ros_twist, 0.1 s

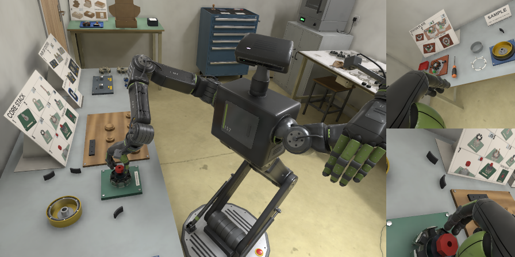R 501 -214 72, 0 0 -100, 37 -93 0, 41, tips 15 19 124, 24 75 126, 6 75 126, -10 41 64, -22 39 59. L 282 404 438, 0 0 -100, -100 0 0, 96, tips 15 12 123, 21 -106 124, 4 -106 125, -13 -107 122, -28 -104 102. Base. Camera 804 495 774, -57 -60 -56, -76 65 7

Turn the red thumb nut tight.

right_twist: {linear: {x: -0.003, y: 0.003, z: 0.004}, angular: {x: 0.05, y: 0.06, z: 2.00}}
right_gripper: {position: 0.041}
right_thumb: {thumb_x: 0.000, thumb_y: 0.000, thumb_z: 0.000}
right_index: {index_x: 0.000, index_y: 0.000, index_z: 0.000}
right_middle: {middle_x: 0.000, middle_y: 0.000, middle_z: 0.000}
right_ring: {ring_x: 0.000, ring_y: -0.005, ring_z: 0.010}
right_little: {little_x: 0.000, little_y: 0.000, little_z: 0.000}
left_twist: {linear: {x: 0.000, y: 0.000, z: 0.000}, angular: {x: 0.00, y: 0.00, z: 0.00}}
left_gripper: {position: 0.096}
left_thumb: {thumb_x: 0.000, thumb_y: 0.000, thumb_z: 0.000}
left_index: {index_x: 0.000, index_y: 0.000, index_z: 0.000}
left_middle: {middle_x: 0.000, middle_y: 0.000, middle_z: 0.000}
left_ring: {ring_x: 0.000, ring_y: 0.000, ring_z: 0.000}
left_little: {little_x: 0.000, little_y: 0.000, little_z: 0.000}
cmd_vel: {linear: {x: 0.000, y: 0.000}, angular: {z: 0.00}}
